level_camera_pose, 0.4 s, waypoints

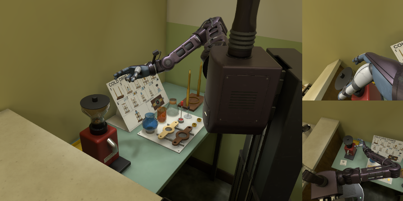R -114 445 959, -59 19 -78, -78 11 62, 81, tips 13 -11 103, 20 89 104, 5 90 105, -8 33 55, -18 33 50. Base. Camera 860, 0 50 87, 100 0 0
R471611490441519422422511562081t500500500i500500500m500500500r500500500l500500500 B500500500

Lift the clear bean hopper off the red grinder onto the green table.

R480620503430536438433500574081
